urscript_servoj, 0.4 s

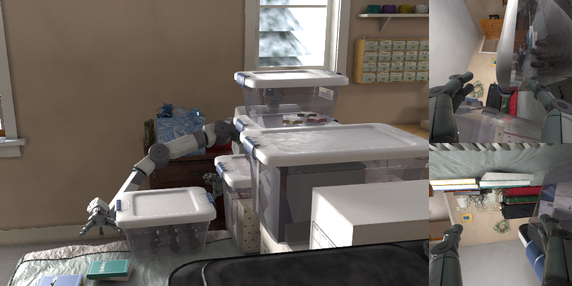R joints 61 77 -89 41 57 64 -44, 621 -843 102, 99 13 -1, -13 99 -1, 126, tips 0 -75 145, 12 74 147, -12 74 146. L joints 61 -16 -101 80 -61 -61 98, 435 -387 177, 74 -65 17, 13 -10 -99, 93, tips 0 56 146, 12 -54 147, -12 -55 147. Torso joints 82. Camera 2314 -667 911, -95 16 -26, 17 99 -1
servoj([1.0567, 1.3417, -1.5556, 0.7117, 0.9958, 1.1165, -0.7674]) # right
rq_move(0) # right
set_thumb([0.000, -0.075, 0.145]) # right
set_index([0.012, 0.074, 0.147]) # right
set_middle([-0.012, 0.074, 0.146]) # right
servoj([1.0672, -0.2751, -1.7580, 1.4027, -1.0613, -1.0725, 1.7032]) # left
rq_move(66) # left
set_thumb([0.000, 0.056, 0.146]) # left
set_index([0.012, -0.054, 0.147]) # left
set_middle([-0.012, -0.055, 0.147]) # left
set_torso([0.082])

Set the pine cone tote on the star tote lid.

servoj([1.1125, 1.2983, -1.5294, 0.7004, 0.9472, 1.0560, -0.7627]) # right
set_thumb([0.000, -0.075, 0.146]) # right
set_index([0.012, 0.075, 0.146]) # right
set_middle([-0.012, 0.075, 0.146]) # right
servoj([1.1032, -0.3014, -1.7222, 1.3036, -1.0757, -1.0033, 1.7816]) # left
rq_move(119) # left
set_thumb([0.000, 0.047, 0.146]) # left
set_index([0.012, -0.035, 0.147]) # left
set_middle([-0.012, -0.036, 0.147]) # left
